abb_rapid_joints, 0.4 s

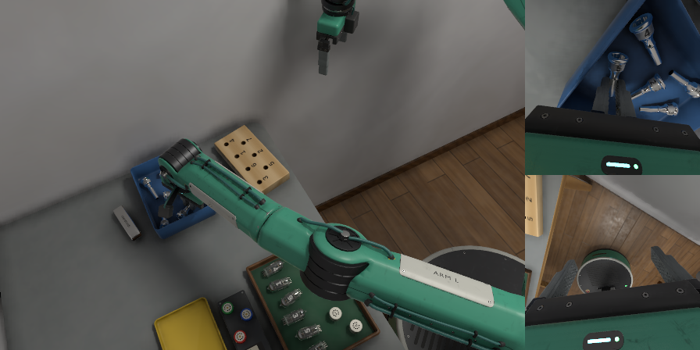R joints 117 31 -102 77 -69 98 -135, 664 -198 231, 0 0 -100, 0 -100 0, 110. L joints 96 8 -119 27 116 -75 101, 863 206 21, 15 -1 -99, 98 -9 15, 10. Torso joints 450. Camera 427 544 921, 29 -45 -84, -89 -45 -7
T_ROB_R: MoveAbsJ [116.8,31.4,-101.6,76.9,-68.6,97.8,-135.4], vmax, fine, tool0;
T_ROB_R: g_MoveTo 110.0;
T_ROB_L: MoveAbsJ [96.4,8.4,-118.9,27.3,116.0,-74.5,100.8], vmax, fine, tool0;
T_ROB_L: g_MoveTo 10.4;
Set_torso [450.0];

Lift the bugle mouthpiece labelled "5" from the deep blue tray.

T_ROB_R: MoveAbsJ [116.8,31.4,-101.6,76.9,-68.6,97.8,-135.3], vmax, fine, tool0;
T_ROB_L: MoveAbsJ [97.0,8.6,-118.8,27.9,115.8,-74.8,101.3], vmax, fine, tool0;
T_ROB_L: g_MoveTo 0.0;
